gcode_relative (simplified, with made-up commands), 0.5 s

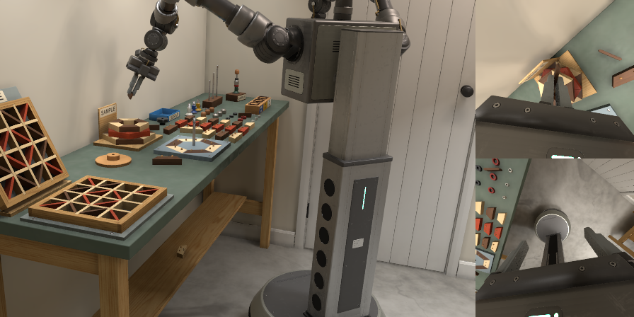R 367 -120 304, 0 0 -100, 0 -100 0, 110. L 416 646 169, 9 42 -90, -9 -90 -43, 6. Base. Camera -1379 1089 505, 85 -43 -30, -43 -90 5

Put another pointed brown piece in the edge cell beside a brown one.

T2 G91 G1 X-118.8 Y30.6 Z-0.6 A-5.2 B1.7 C35.6 S0.0
